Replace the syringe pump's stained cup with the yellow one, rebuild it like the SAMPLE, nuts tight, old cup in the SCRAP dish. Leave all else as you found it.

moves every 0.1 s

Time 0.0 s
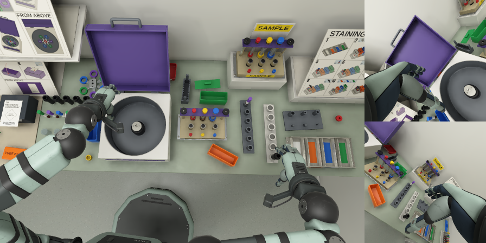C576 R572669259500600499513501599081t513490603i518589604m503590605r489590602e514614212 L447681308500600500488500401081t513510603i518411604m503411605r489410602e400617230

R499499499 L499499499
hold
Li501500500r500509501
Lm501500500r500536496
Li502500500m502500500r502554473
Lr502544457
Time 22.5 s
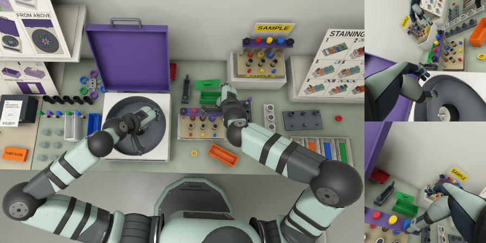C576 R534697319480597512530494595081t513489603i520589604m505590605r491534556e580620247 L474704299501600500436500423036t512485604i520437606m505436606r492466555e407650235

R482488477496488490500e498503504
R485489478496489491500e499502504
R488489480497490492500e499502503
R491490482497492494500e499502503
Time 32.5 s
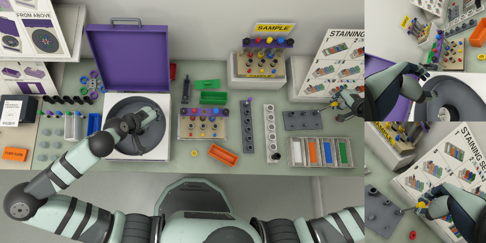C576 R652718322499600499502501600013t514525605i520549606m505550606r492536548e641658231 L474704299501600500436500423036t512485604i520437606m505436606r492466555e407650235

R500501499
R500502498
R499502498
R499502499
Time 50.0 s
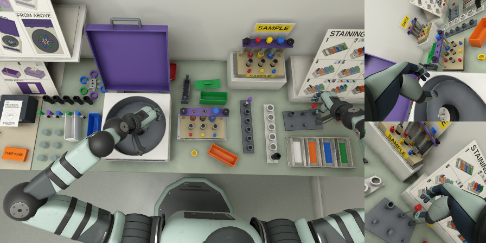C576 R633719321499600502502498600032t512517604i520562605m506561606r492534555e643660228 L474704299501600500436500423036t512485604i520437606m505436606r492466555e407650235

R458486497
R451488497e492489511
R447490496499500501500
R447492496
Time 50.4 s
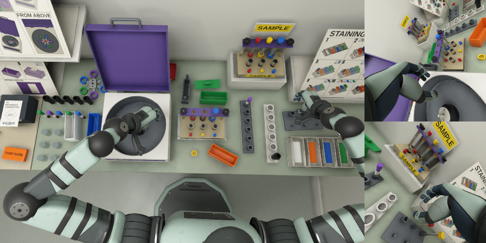C576 R612714320499600502502498600033t512517604i520562605m506561606r492534555e639655232 L474704299501600500436500423036t512485604i520437606m505436606r492466555e407650235

R447492496
R447493496
R447493496499500500500
R447494496
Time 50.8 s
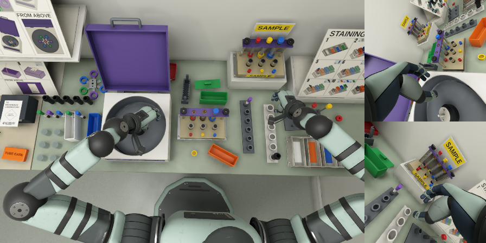C576 R589711318499600501502499600033t512517604i520562605m506561606r492534555e630646240 L474704299501600500436500423036t512485604i520437606m505436606r492466555e407650235

R447495496
R447495496e468485524
R447495496499500501500
R448497495
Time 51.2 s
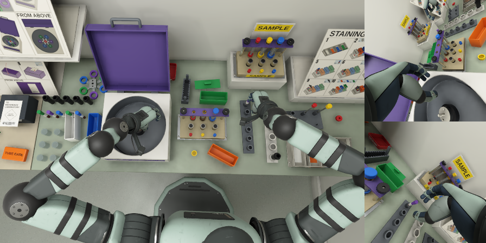C576 R566709317499600500503500600033t512517604i520562605m506561606r492534555e616638250 L474704299501600500436500423036t512485604i520437606m505436606r492466555e407650235

R448498496
R448499496
R449500496
R456503496
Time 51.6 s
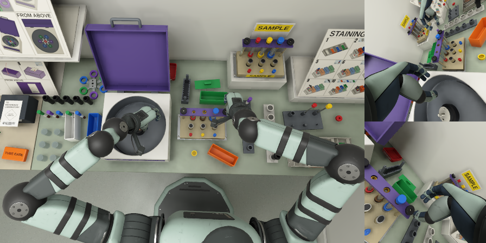C576 R543710315499600500503500600033t512517604i520562605m506561606r492534555e597633257 L474704299501600500436500423036t512485604i520437606m505436606r492466555e407650235

R466505497499499500500
R481508498e483506511
R493509499
R500506499
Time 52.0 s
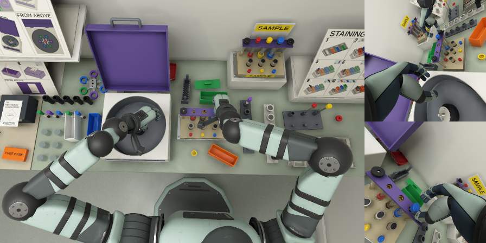C576 R536713315499600499502501600033t512517604i520562605m506561606r492534555e588634261 L474704299501600500436500423036t512485604i520437606m505436606r492466555e407649235

hold
hold
hold
hold
hold
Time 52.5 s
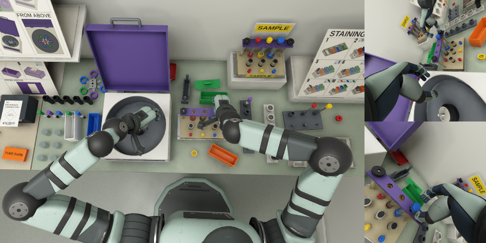C576 R536713315499600499502501600033t512517604i520562605m506561606r492534555e588635262 L474704299501600500436500423036t512485604i520437606m505436606r492466555e407650235

R503500500
hold
hold
hold
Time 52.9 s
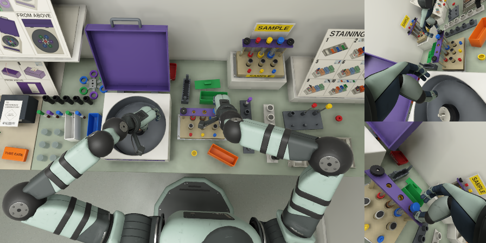C576 R536713315499600499502501600033t512517604i520562605m506561606r492534555e588635262 L474704299501600500436500423036t512485604i520437606m505436606r492466555e407650235

R501502498
R502505498501501500500
R502508499
R501510499
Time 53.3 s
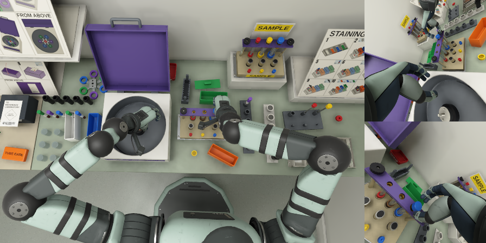C576 R536716315499600500503500600033t512517604i520562605m506561606r492534555e588635262 L474704299501600500436500423036t512485604i520437606m505436606r492466555e407650235

R501510499
R501509499
R500505499
hold
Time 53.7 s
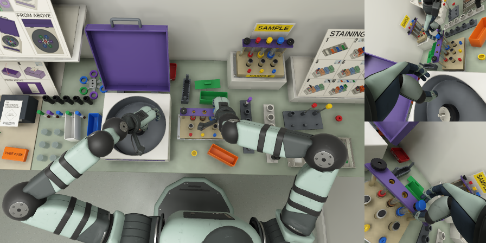C576 R536719315499600500503500600033t512517604i520562605m506561606r492534555e587637264 L474704299501600500436500423036t512485604i520437606m505436606r492466555e407650235

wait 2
Rt500503500i500496500m499495500
Rt500505500i500494500m499494500
Rm500494499
Rt500504500i500494500m500494499
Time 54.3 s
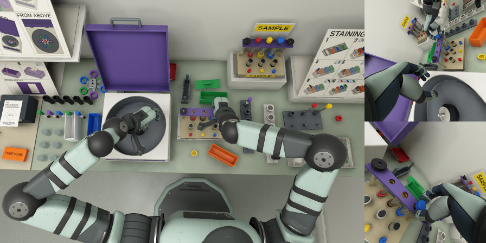C576 R536719315499600500503500600024t513521604i520557605m505556606r492534555e587637264 L474704299501600500436500423036t512485604i520437606m505436606r492466555e407650235

Rt500504500i500494500m500494500
Rt500504500i500494500
Rt500499500m500501500
Rt500505499i499498499m500498499
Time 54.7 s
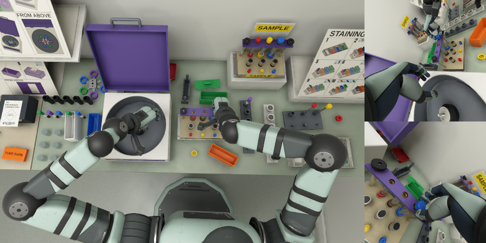C576 R536719315499600500503500600019t512521605i521552606m505553606r492534555e587637264 L474704299501600500436500423036t512485604i520437606m505436606r492466555e407650235

Rt501509498i499497499m500497498r500500498
Rt501507498i499499499m500498499
R501494498t501507499i499497499m500497499r500500497
R501483498
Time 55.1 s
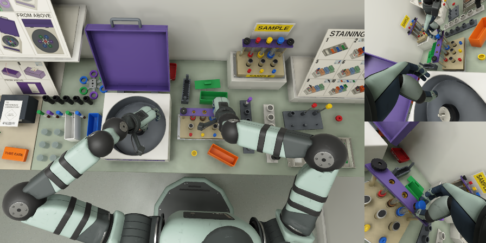C576 R536719315499600500503500600018t513523604i520553606m505553605r492534553e587637264 L474704299501600500436500423036t512485604i520437606m505436606r492466555e407650235

R501468499t500506499r500500498
R502455499
R502450499t500507498i500495499m500496499r500501498
R503453499e504486484
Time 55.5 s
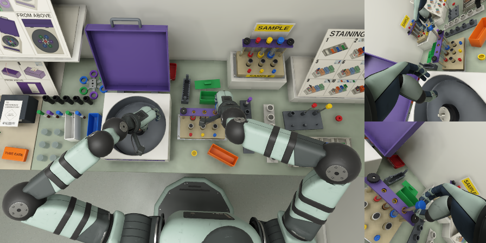C576 R536702315499600500503500600018t513522605i520553606m505553605r492534551e589629256 L474704299501600500436500423036t512485604i520437606m505436606r492466555e407650235

R512463500t500508498r500501498
R526473501m500496498
R541484502
R551493502t501508498r500501499
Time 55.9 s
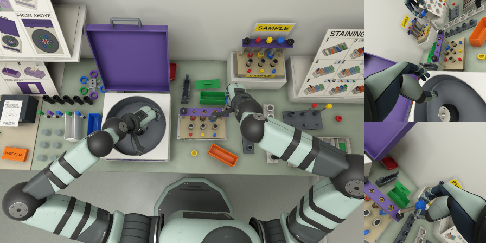C576 R546689316499600500503500600017t512522604i521552606m505552605r492535549e597627250 L474704299501600500436500423036t512485604i520437606m505436606r492466555e407650235

R556500502
R557505502
R556508502e540519488 L503497500500501500500
R555511502 L508491503500504500500
